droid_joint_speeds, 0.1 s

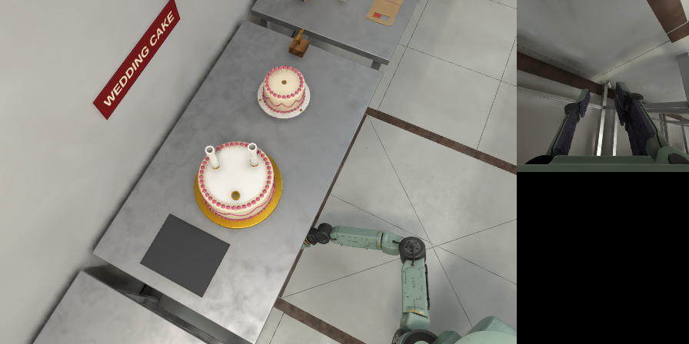R joints 59 75 -113 90 -71 24 126, 818 48 269, 43 62 -65, -87 48 -12, 42. Torso joints 267. Base. Camera 569 287 2097, 30 -20 -93, -64 -77 -4

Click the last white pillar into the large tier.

[-0.07, 0.01, -0.13, -0.19, 0.06, -0.09, 0.40, 0.65, 0.000, 0.000, 0.000, 0.00]
